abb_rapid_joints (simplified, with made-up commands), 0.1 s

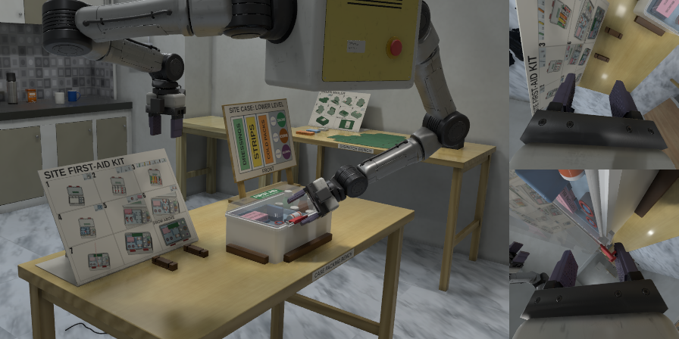R joints 4 46 -75 111 -5 -4 142, 204 -66 140, 28 85 -46, -61 -21 -76, 61. L joints 80 54 -102 121 74 -76 10, 420 234 348, 0 0 -100, -87 -50 0, 57. Torso joints 578. Base. Camera -896 827 588, 81 -54 -23, -55 -83 3
T_ROB_R: MoveAbsJ [3.7,46.3,-75.4,110.5,-5.0,-4.0,142.2], v10, fine, tool0;
T_ROB_R: g_MoveTo 60.9;
T_ROB_L: MoveAbsJ [80.1,53.5,-101.9,120.8,74.3,-76.4,9.8], v10, fine, tool0;
T_ROB_L: g_MoveTo 56.9;
Set_torso [577.6];
Set_base [0.0,0.0,0.0];

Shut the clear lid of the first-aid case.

T_ROB_R: MoveAbsJ [3.6,46.2,-75.3,110.2,-5.0,-3.7,142.1], v20, fine, tool0;
T_ROB_R: g_MoveTo 60.8;
Set_base [0.1,0.0,0.0];
